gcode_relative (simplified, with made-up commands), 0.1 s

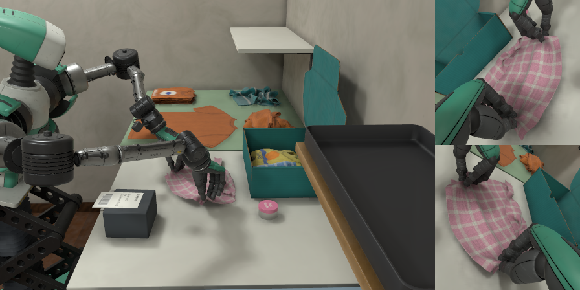R 606 -145 830, -1 0 -100, 45 89 0, 0, tips 15 40 124, 22 51 126, 5 51 125, -12 47 122, -28 49 109. L 518 32 828, 0 0 -100, -97 23 0, 0, tips 14 -37 125, 21 -49 125, 5 -50 127, -12 -47 121, -28 -49 109. Base. Camera 597 -1155 1418, 4 92 -40, 100 -5 0

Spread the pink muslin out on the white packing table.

T1 G91 G1 X-0.1 Y-0.1 Z8.4 A0.0 B0.0 C-0.6 S0.0
T2 G91 G1 X1.6 Y0.2 Z8.1 A0.0 B0.2 C-0.6 S0.0
